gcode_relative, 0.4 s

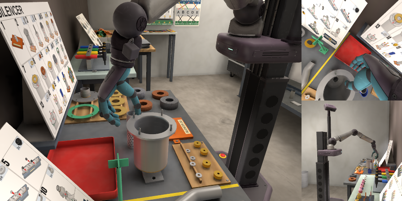R 590 402 194, -42 -2 -91, 90 4 -42, 46, tips 15 16 124, 21 77 125, 4 77 125, -12 78 122, -27 80 109. Base. Camera 601 894 469, -14 -90 -42, -99 14 2

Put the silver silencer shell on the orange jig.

G91 G1 X-8.4 Y-1.6 Z-35.7 A-0.1 B0.1 C2.7 S45.9
